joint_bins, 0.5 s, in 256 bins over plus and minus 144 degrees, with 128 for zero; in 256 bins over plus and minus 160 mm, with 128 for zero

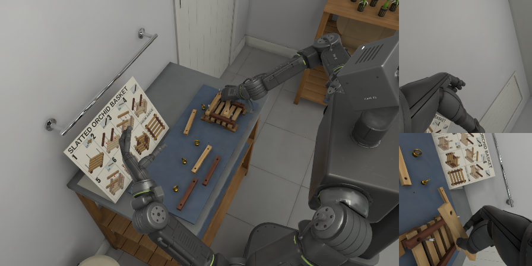R joints 26 77 -55 120 15 -59 49, 456 -388 165, 9 -42 -90, 99 13 4, 6, tips 13 26 104, 13 51 105, 6 38 52, -8 34 48, -18 34 43. L joints 33 23 -6 100 104 -45 29, 567 116 510, -7 -99 15, -95 2 -30, 81, tips 13 10 103, 18 -89 104, 3 -89 105, -11 -90 102, -24 -88 86. Torso joints 804. Base. Camera 280 551 1195, 19 -57 -80, -95 -30 0

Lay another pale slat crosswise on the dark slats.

124 127 127 124 124 126 137 0 128 128 128 128 128 128 128 128 128 128 128 128 128 128 128 128 128 128 128 128 128 128 255 128 128 128 128 128 128 128 128 128 128 128 128 128 128 128 128 128 128 128
